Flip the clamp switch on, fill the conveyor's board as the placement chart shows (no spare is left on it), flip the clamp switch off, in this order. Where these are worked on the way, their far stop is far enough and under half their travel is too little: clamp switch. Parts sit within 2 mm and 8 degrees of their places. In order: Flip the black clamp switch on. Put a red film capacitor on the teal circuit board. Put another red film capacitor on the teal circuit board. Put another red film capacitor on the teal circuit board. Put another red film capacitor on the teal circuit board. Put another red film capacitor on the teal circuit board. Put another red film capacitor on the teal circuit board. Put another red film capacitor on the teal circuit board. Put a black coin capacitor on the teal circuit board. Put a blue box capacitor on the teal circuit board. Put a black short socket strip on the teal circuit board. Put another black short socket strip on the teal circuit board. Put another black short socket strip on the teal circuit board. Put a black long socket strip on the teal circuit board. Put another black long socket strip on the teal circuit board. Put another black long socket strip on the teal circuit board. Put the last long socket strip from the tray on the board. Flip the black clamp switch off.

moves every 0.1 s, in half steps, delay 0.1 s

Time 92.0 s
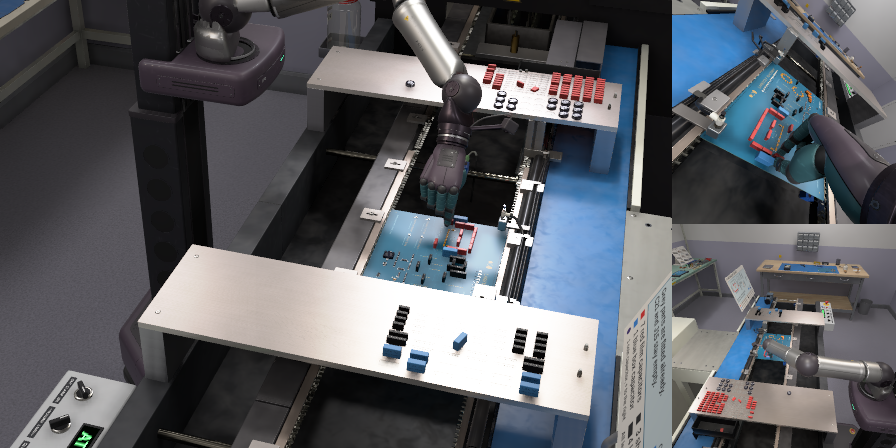C534 R560755632500600495469495405000t516538624i516554626m506545567r490542559l478540554e530674737

Rt500506499
R500502500
hold
hold
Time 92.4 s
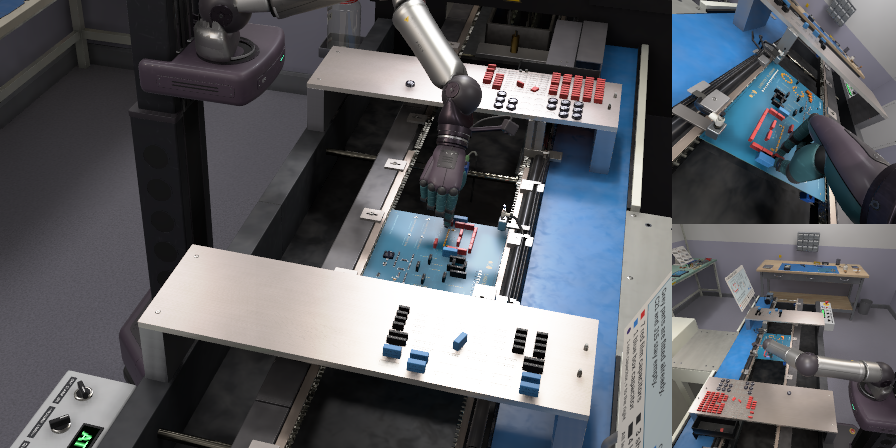C534 R560756632500600495469495405000t515538624i516554626m506545567r490542559l478540554e530675737

R498498500
hold
Rt500505498i501495498
R498500500t500502500i500498500
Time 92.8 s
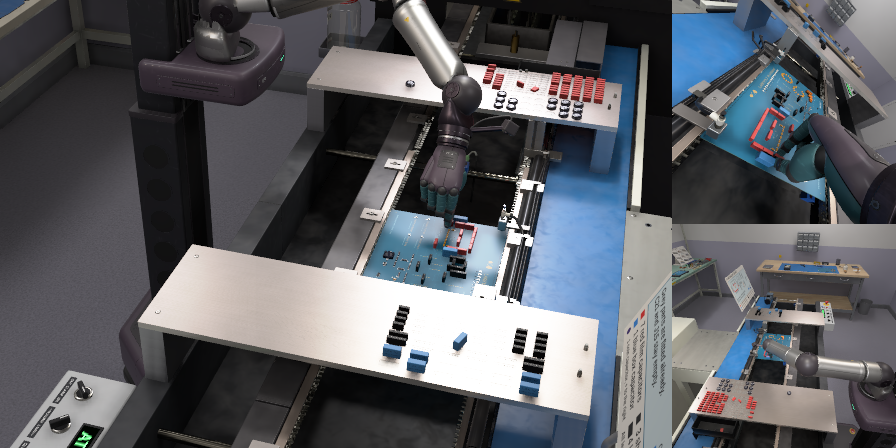C534 R560756632500600495469495405000t515538624i516554626m506545567r490542559l478540554e530675737

Rt500499500i500501500
Rt500497500i500503500
Rt500495500i499508501
Rt500494499i498512499m500499503r500499503l500500502
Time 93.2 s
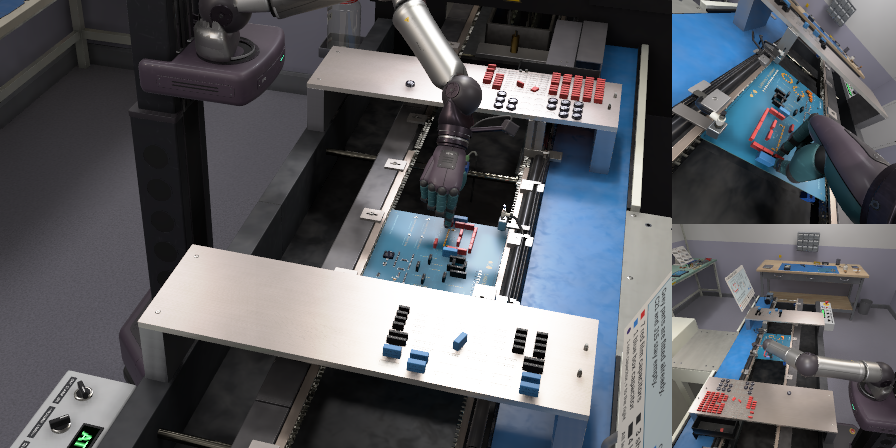C534 R560756632500600495469495405000t515535625i516554626m506545566r490542559l478540554e530675737

Rm500499505r500498503l501498503
Rt500499500i499504498r500498504l501498503
Ri500500499m500499503r500499503l501499503
Ri500498500m500500502
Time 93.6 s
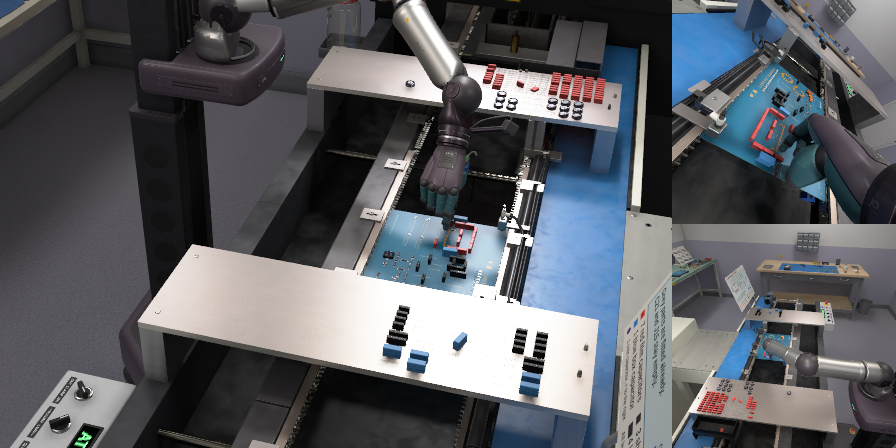C534 R560756632500600495469495405008t515530624i515564625m506544571r490540562l479538557e530675737

Rt500501500m500500502r500500502
Rl500501501
Rm500500501r500501502
R498494500m500500501
R498484500
R498466500
